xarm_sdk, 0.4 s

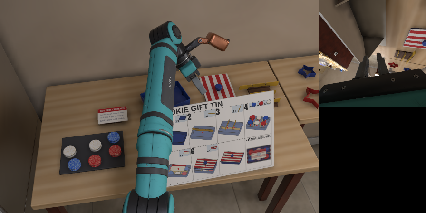R 658 -165 267, -25 -54 -80, 89 21 -41, 22. Base. Camera -118 -65 1088, 65 4 -76, 2 -100 -3
arm.set_servo_cartesian([657.6, -164.6, 267.5, -152.8, 25.3, 115.6])
arm.set_gripper_position(169)
base.move(0.0, 0.0, 0.0)

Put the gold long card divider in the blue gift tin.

arm.set_servo_cartesian([686.0, -95.6, 150.8, -171.3, 11.2, 103.7])
base.move(0.1, 0.0, 0.0)
